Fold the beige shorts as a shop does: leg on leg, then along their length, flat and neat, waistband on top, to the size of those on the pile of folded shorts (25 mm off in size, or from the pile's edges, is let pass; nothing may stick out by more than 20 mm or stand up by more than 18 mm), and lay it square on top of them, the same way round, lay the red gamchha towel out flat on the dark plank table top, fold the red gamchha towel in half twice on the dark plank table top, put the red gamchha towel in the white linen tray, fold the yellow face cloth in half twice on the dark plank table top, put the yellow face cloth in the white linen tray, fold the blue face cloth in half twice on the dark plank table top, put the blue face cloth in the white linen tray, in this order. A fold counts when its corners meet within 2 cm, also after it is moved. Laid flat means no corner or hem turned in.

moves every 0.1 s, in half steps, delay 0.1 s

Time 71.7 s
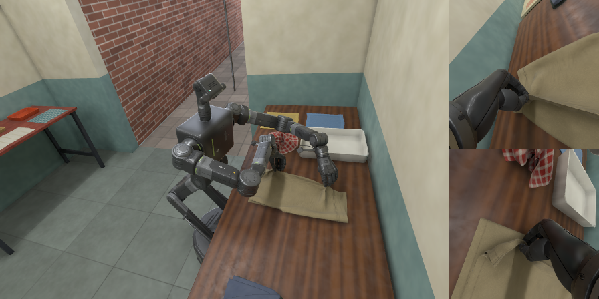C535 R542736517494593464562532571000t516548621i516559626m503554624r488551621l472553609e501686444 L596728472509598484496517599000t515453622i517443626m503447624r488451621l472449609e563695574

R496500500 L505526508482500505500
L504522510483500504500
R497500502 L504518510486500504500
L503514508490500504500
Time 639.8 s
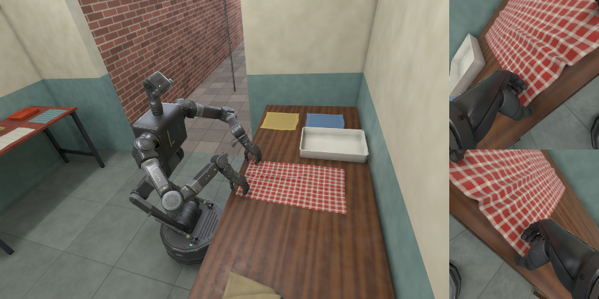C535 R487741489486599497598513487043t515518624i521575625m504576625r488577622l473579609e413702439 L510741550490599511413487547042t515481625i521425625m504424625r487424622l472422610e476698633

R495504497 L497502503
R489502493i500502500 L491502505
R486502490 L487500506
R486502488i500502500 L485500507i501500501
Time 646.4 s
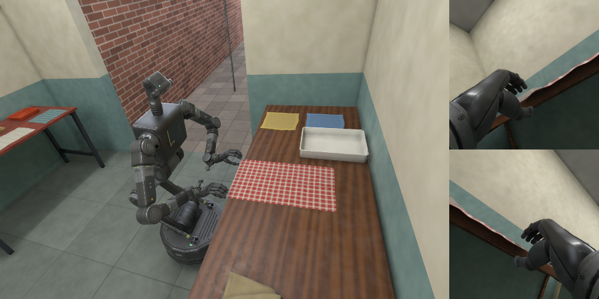C535 R467745489589535471533406489045t515517624i521577625m504576625r488577622l473579609e377722443 L489745558589536472466593511044t515483624i521423625m504423625r487423622l472421610e447721647

hold
hold
L502500499
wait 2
R502500499 L502500499
R502502499
L502500499
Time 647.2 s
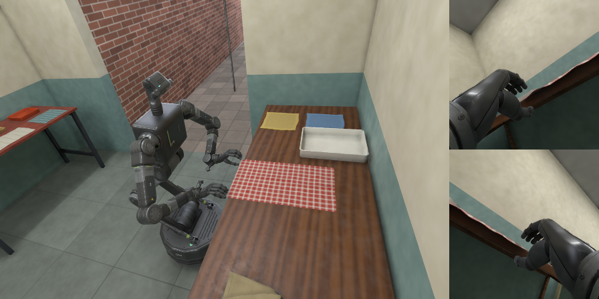C535 R467746489589534471532406489045t515517624i521577625m504576625r488577622l473579609e377723443 L489746558589534471467594511044t515483624i521423625m504423625r487423622l472421610e447721647

L502500499
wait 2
R506498498 L504498499
R510496497 L508496498
R515492495 L515492495
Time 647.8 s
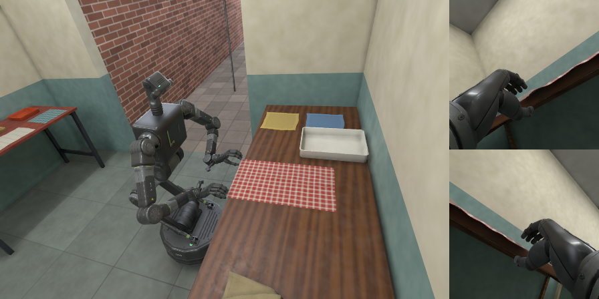C535 R467746489589534471532406489045t515517624i521577625m504576625r488577622l473579609e377723444 L490746558589535471467594511044t515483624i521423625m504423625r487423622l472421610e447721647

R517492494498500501500 L519492494
R521490493 L521490493
R521490493 L519492494
R517492494e513494496 L517492494
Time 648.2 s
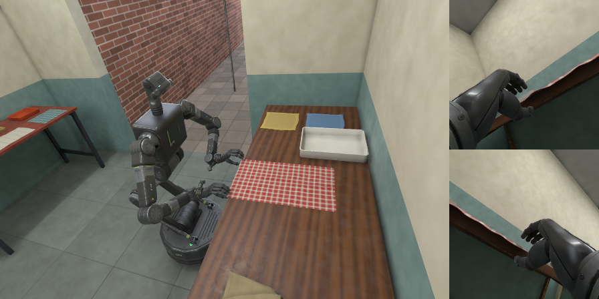C535 R470745488589534471533406490045t515517624i521577625m504576625r488577622l473579609e379722443 L493744557589535471467594511044t515483624i521423625m504423625r487423622l472421610e448721646

R511494496 L511494496
L506496498
L502498499
hold
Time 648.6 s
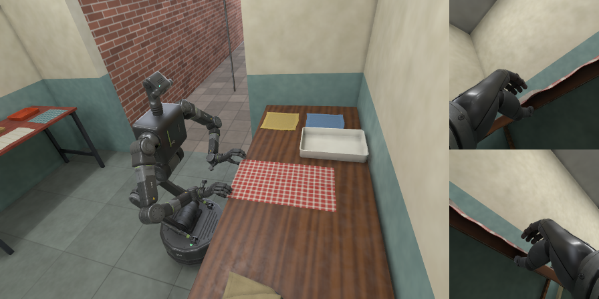C535 R473743487589534471533406490045t515517624i521577625m504576625r488577622l473579609e381721443 L495743556589535471467594511044t515483624i521423625m504423625r487423622l472421610e449720646

hold
Rt500503500i500499500r500499500l500498500 Lt500497500i500501500m500501500r500501500l500501500
Rt501507500i500496500m500499500 Lt501493499i499503500m500502500
R500500500t500504500m500496500r500496500l500496500 Lt500496500i500504500m500504500r500503500l501503500
R498500501t501510498i500495499r500497500 L498500501t501491499i500504500
Rt501518496i500490498m500494499r500495500l500495500 Lt499500500i500501500l500500499
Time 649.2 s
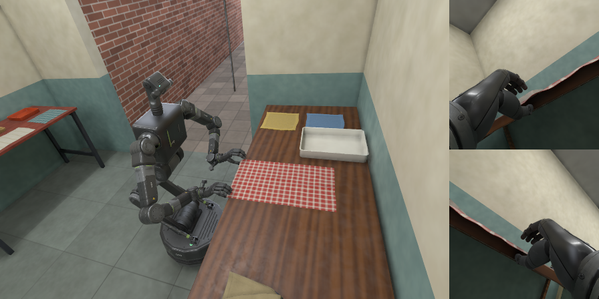C535 R473743487589534471533406490038t515522624i521574625m504575625r488575622l473577609e381721443 L496743556589535471467594511037t515478624i521426625m504426625r487425622l472423610e449720646

R498500501t502528491i499485496m500492498 L496500501t500499500i500501500m500501500r500504500l500504500
R498500501t502521493i499488497m500493498r500495500l500495500 Lt500491498i500506499m500504499r500506500l500507500
Rt502518493i500490498m500492499r500494500l500494500 L498502501t500500501i500501500m500502500r500502500l500502500
R500500500t501506499r500493500l500493500 L498502501t500498500i500503500m500505500r500505500l500505500
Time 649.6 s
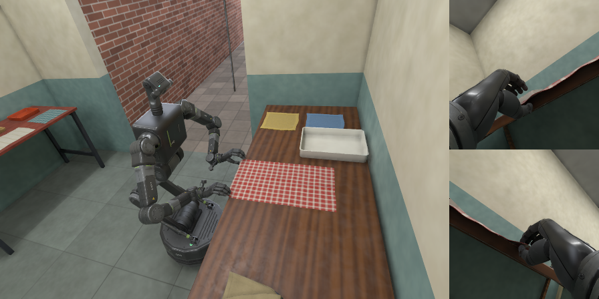C535 R472744487589534471533406490003t517545618i520560622m504566623r488570622l473572609e380721443 L495743557589534471467594511029t515474624i521429625m504429625r487430622l472428609e449721646

R498500501t501512495i500489497m500494499r500494500l500494500 Lt500499501i500502501r500505500l500505500
R496502501t501514494i499487496m500494499r500495500l500495500 L498500501i500508500m500505500
Rm500495499r500496500l500496500 L498500501t500497500i500504500m500505500r500504500l500505500
R498500501t501515493i499486495m500495499r500497500l500497500 L498500501t500496500i500505500m500505500r500505500l500505500
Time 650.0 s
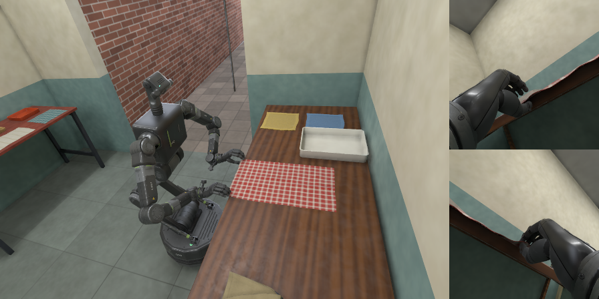C535 R472744487589534471533406490000t517548618i521560623m504559623r488562622l473564609e380722443 L495744557589535471467594511022t515471624i521434625m504434625r487435622l472433609e448721646

R498500501t502516492i500484495m500495499r500497500l500497500 L498500501499502498500i500504500m500505500r500505500l500505500
Rr500497500l500497500 L498500501t500496500i500505500m500505500r500505500l500505500
R498500501t502517491i500483494m500495499r500497500l500497500 L498502501t499496500i500505500m500505500r500504500l500504500
R498500501t502518490i499482493m501495498r500497500l500497500 L498500501t499496500i500504500m500504500
